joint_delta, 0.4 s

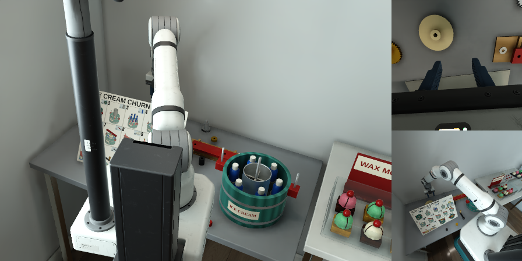R joints -17 58 73 -1 49 28, 695 192 911, 0 -1 -100, -18 -98 1, 52. Torso joints 599. Base. Camera -750 -181 1852, 80 11 -59, 18 -98 6

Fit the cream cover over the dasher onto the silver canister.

R472645306502545524500
